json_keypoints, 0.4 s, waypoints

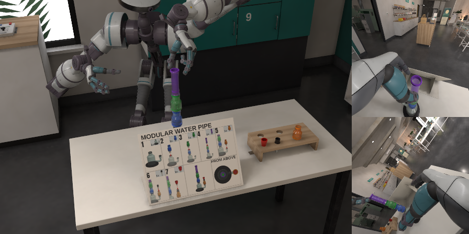R 674 -65 1070, 14 98 -11, 98 -16 -13, 119, tips 21 -14 152, 30 130 154, 6 130 155. L 776 282 1196, 44 -30 -85, -54 -84 1, 44, tips 22 -14 153, 22 -102 155, 9 -55 93. Base. Camera 2367 525 1979, -83 -14 -54, -14 99 -4
{"right": {"points": [656.7, -183.2, 1082.7, 605.8, -54.2, 1079.1, 741.8, -76.0, 1060.4], "thumb": [21.4, -13.6, 151.9], "index": [29.9, 129.6, 153.6], "middle": [5.8, 130.3, 154.5]}, "left": {"points": [722.8, 318.0, 1297.9, 758.5, 255.5, 1196.8, 793.3, 309.0, 1196.1], "thumb": [21.8, -13.9, 153.5], "index": [21.6, -101.6, 154.8], "middle": [8.7, -54.7, 92.6]}, "base": [0.0, 0.0, 0.000]}

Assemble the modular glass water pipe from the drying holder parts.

{"right": {"points": [656.6, -183.2, 1082.5, 605.8, -54.2, 1079.2, 741.8, -76.1, 1060.2], "thumb": [21.2, -13.5, 151.9], "index": [30.0, 129.5, 153.6], "middle": [5.7, 130.2, 154.5]}, "left": {"points": [700.2, 382.1, 1300.2, 743.2, 325.3, 1198.5, 770.8, 382.9, 1198.1], "thumb": [21.7, -13.8, 153.5], "index": [21.8, -102.5, 154.8], "middle": [8.7, -54.8, 92.7]}, "base": [0.2, 0.0, 0.000]}
